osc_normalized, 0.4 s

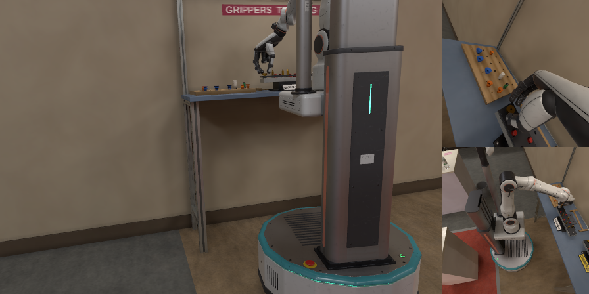R 545 163 965, 1 1 -100, 73 68 1, 30, tips 21 41 177, 34 92 178, 9 93 178, -14 57 94, -30 55 84. Base. Camera -1203 552 934, 97 -7 -21, -9 -100 -5

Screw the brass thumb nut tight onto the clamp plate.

[-0.002, -0.002, -0.032, -0.001, 0.001, 0.008, 0.57, 0.001, 0.010, 0.000, 0.000, -0.009, 0.000, 0.000, -0.007, 0.000, 0.000, 0.000, 0.000, 0.000, 0.000, 0.000, 0.000, 0.000, 0.000]
